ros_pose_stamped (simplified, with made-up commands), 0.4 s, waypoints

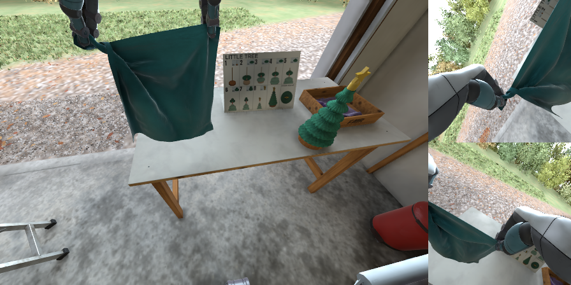R 662 -86 465, 0 10 -100, 100 6 1, 0, tips 19 51 154, 31 61 154, 5 64 154. L 668 206 461, 10 42 -90, -98 22 -1, 0, tips 25 -53 154, 32 -67 155, 10 -59 154. Base. Head -10 50. Camera 218 -14 564, 63 -11 -77, -18 -98 0
right_pose: {position: {x: 0.6615, y: -0.0856, z: 0.4646}, orientation: {x: -0.685, y: -0.727, z: -0.036, w: 0.031}}
right_gripper: {position: 0.0000}
right_thumb: {thumb_x: 0.0193, thumb_y: 0.0506, thumb_z: 0.1536}
right_index: {index_x: 0.0305, index_y: 0.0612, index_z: 0.1545}
right_middle: {middle_x: 0.0051, middle_y: 0.0640, middle_z: 0.1544}
left_pose: {position: {x: 0.6675, y: 0.2063, z: 0.4610}, orientation: {x: -0.610, y: 0.761, z: 0.136, w: 0.175}}
left_gripper: {position: 0.0000}
left_thumb: {thumb_x: 0.0255, thumb_y: -0.0525, thumb_z: 0.1543}
left_index: {index_x: 0.0316, index_y: -0.0667, index_z: 0.1554}
left_middle: {middle_x: 0.0101, middle_y: -0.0591, middle_z: 0.1538}
base: {forward: 0.0000, left: 0.0000, turn_left: 0.000}
head: {pan: -0.181, tilt: 0.881}

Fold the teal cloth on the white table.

right_pose: {position: {x: 0.6622, y: -0.0856, z: 0.4638}, orientation: {x: -0.685, y: -0.727, z: -0.036, w: 0.031}}
right_thumb: {thumb_x: 0.0260, thumb_y: 0.0878, thumb_z: 0.1357}
right_index: {index_x: 0.0280, index_y: 0.0380, index_z: 0.1428}
right_middle: {middle_x: 0.0067, middle_y: 0.0520, middle_z: 0.1481}
left_pose: {position: {x: 0.6678, y: 0.2067, z: 0.4606}, orientation: {x: -0.610, y: 0.761, z: 0.136, w: 0.175}}
left_thumb: {thumb_x: 0.0257, thumb_y: -0.0900, thumb_z: 0.1365}
left_index: {index_x: 0.0283, index_y: -0.0418, index_z: 0.1436}
left_middle: {middle_x: 0.0074, middle_y: -0.0490, middle_z: 0.1477}
base: {forward: 0.0001, left: -0.0001, turn_left: 0.000}
head: {pan: -0.180, tilt: 0.881}
